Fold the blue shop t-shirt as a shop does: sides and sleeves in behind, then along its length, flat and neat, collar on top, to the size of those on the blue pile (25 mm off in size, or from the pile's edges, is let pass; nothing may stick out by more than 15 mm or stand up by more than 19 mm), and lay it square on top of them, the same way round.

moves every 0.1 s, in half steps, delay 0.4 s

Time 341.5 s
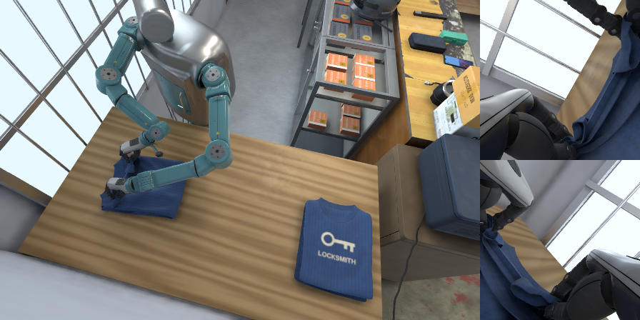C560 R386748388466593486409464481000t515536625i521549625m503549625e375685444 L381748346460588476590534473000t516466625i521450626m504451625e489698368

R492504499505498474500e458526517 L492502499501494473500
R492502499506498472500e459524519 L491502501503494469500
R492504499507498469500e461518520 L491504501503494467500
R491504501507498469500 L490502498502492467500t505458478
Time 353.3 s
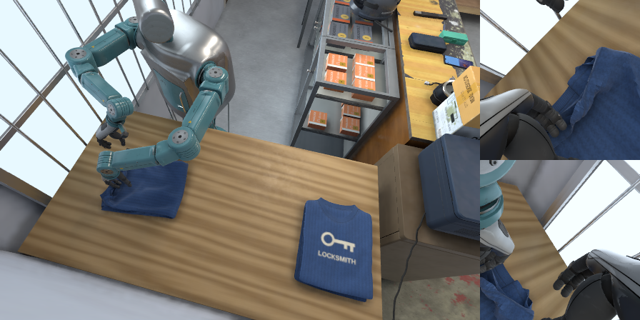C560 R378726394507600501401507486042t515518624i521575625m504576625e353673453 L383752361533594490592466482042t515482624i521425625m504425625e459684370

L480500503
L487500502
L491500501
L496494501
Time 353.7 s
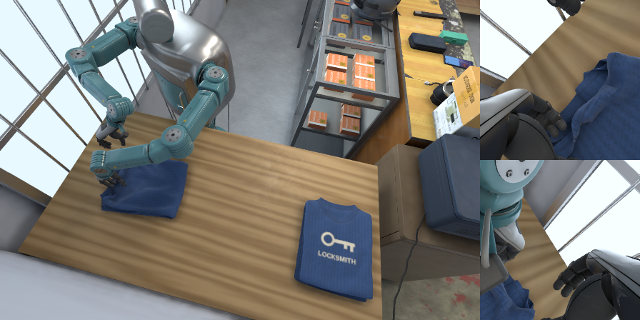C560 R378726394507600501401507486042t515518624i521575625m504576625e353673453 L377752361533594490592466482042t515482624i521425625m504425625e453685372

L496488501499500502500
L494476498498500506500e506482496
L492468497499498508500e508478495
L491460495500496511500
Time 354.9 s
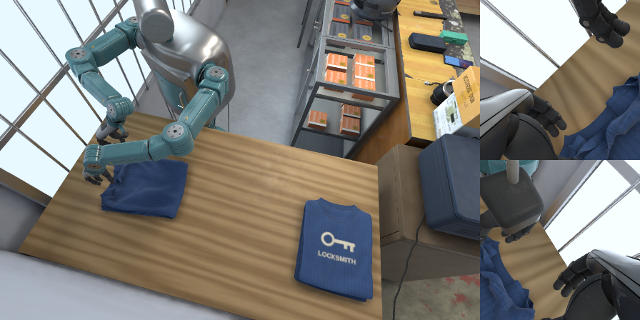C560 R378726394507600501401507486042t515518624i521575625m504576625e353673453 L372737357519598490597480487042t515482624i521425625m504425625e454679371

L503480467498496510500
L503484475500498506500
L502492484501498504500
L500496494
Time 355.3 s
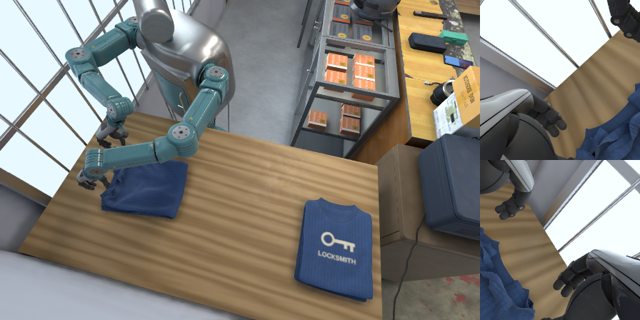C560 R378726394507600501401507486042t515518624i521575625m504576625e353673453 L372730348509599490599490492042t515482624i521425625m504425625e459678370

hold
L500500500
hold
hold
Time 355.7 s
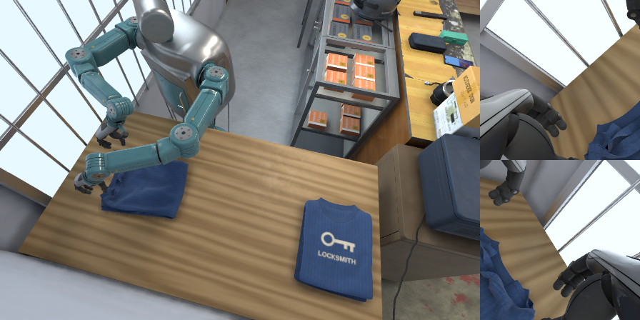C560 R378726394507600501401507486042t515518624i521575625m504576625e353673453 L372727343504599490600495494042t515482624i521425625m504425625e461678369

L508504503499500497500
L517506506499498496500e514490497
L531512507498498493500
L541518511498498489500
L548526513498498487500
L551530517499498485500
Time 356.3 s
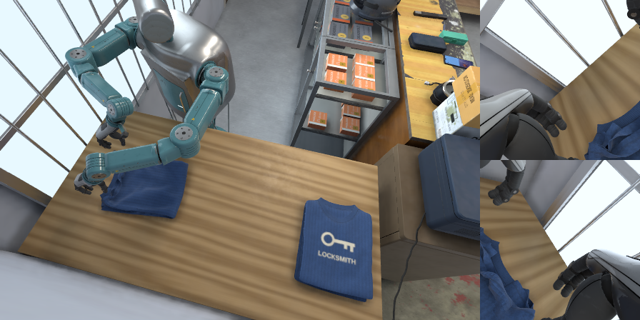C560 R378726394507600501401507486042t515518624i521575625m504576625e353673453 L373727344505599489600494494042t515482624i521425625m504425625e461678369

L550540516498496482500
L539546514498496482500
L525552513499496485500
L512556513498498487500e487510502
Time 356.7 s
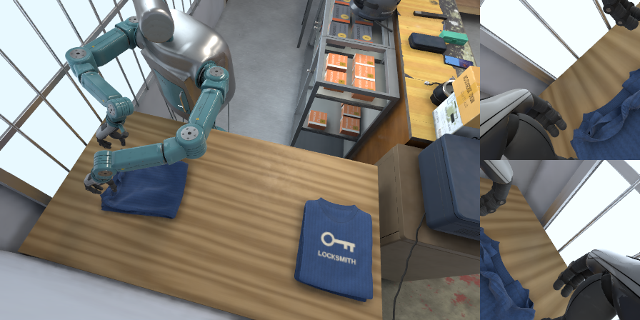C560 R378726394507600501401507486042t515518624i521575625m504576625e353672453 L381731346512599488599487496042t515482624i521425625m504425625e467676367

L500554511500498489500
L493548506501496492500
L492538505
L492526504499498497500
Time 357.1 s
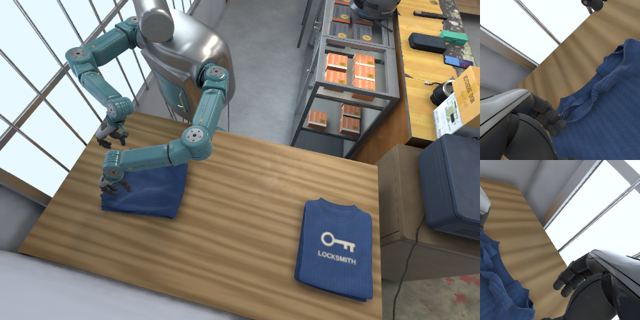C560 R378726394507600501401507486042t515518624i521575625m504576625e353672453 L390740349524596488597475499042t515482624i521425625m504425625e471678367

L493512502
L493506502
L489502500
L482500502
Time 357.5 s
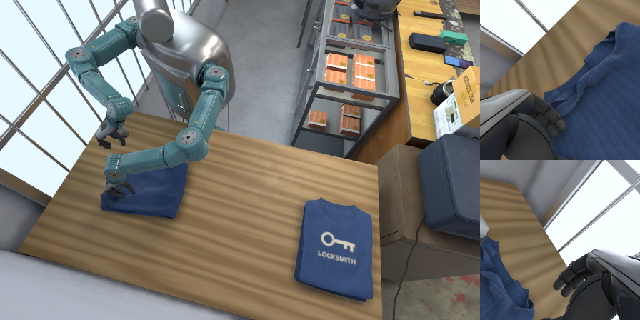C560 R378726394507600501401507486042t515518624i521575625m504576625e353672453 L390751351531594488595469501042t515482624i521425625m504425625e466681367

L478500503500498500500
L474502501
L471502502497498501500
L470502502497498501500
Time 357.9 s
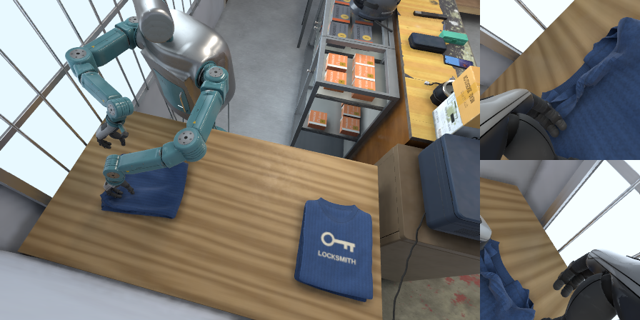C560 R378726394507600501401507486042t515518624i521575625m504576625e353672453 L388753351531594488595469501042t515482624i521425625m504425625e464682368

L468502499
L468502499500498500500
L469500497497496501500
L470500495497496501500
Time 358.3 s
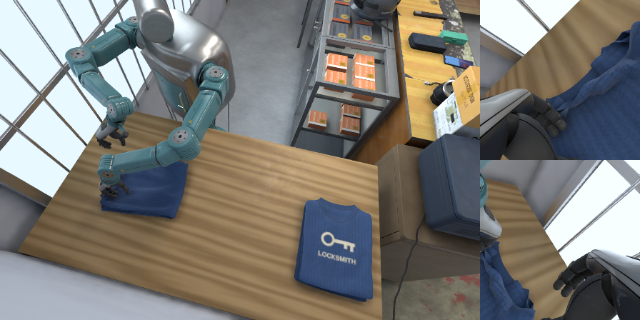C560 R378726394507600501401507486042t515518624i521575625m504576625e353672453 L383753351531594488595469503042t515482624i521425625m504425625e459683370

L472500494497496501500
L477500494
L479500492497498501500
L483500494
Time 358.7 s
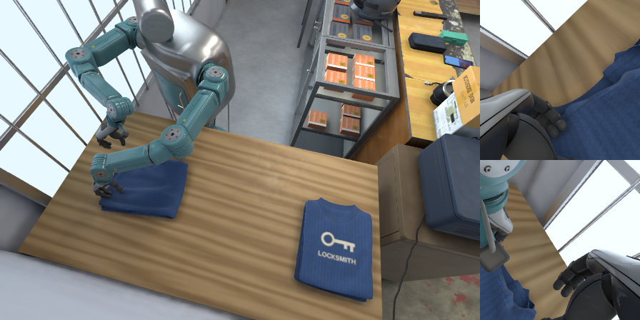C560 R378726394507600501401507486042t515518624i521575625m504576625e353672453 L376753351531594487595469505042t515482624i521425625m504425625e452685373

L489500496499498502500
L492500499
L494494498
L497488497501502503500
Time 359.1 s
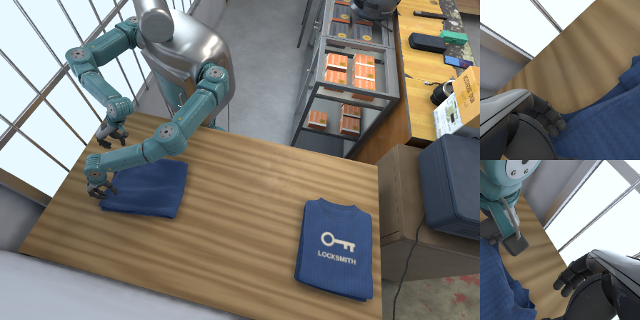C560 R378726394507600501401507486042t515518624i521575625m504576625e353672453 L371753350531594487595470507042t515482624i521425625m504425625e446686376

L498478495500504506500
L498470495501506509500e517482489
L496462492502506511500e519480488
L499456491503506514500e524482486
